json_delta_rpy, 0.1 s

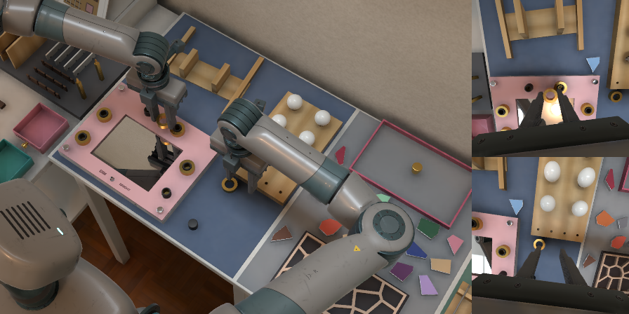R 528 -79 853, 0 0 -100, -8 -100 0, 48. L 575 165 850, 0 0 -100, 6 -100 0, 35. Base. Camera -43 -431 2226, 40 25 -88, 51 -86 -2

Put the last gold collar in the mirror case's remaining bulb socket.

{"right": {"position": {"x": 0.4, "y": 8.0, "z": -8.6}}, "left": {"position": {"x": 4.0, "y": 14.1, "z": -2.5}, "rotation": {"roll": -0.1, "pitch": 0.0, "yaw": -1.8}, "grip": 0.23}}
